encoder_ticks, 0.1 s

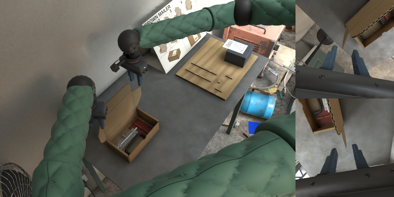R joints 65 2 -78 81 65 -96 -25, 735 253 229, -2 -1 -100, 98 17 -2, 35. L joints 84 73 -103 108 82 -74 -10, 669 507 229, -2 0 -100, -72 -70 1, 35. Torso joints 900. Camera 125 673 1041, 49 -38 -79, -67 -74 -6
2792,2071,1157,2968,2782,956,1763,35,3000,2883,877,3279,2983,1211,1940,35,900

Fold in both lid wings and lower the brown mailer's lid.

2788,2070,1154,2965,2776,962,1767,35,2993,2880,875,3275,2977,1220,1940,35,899
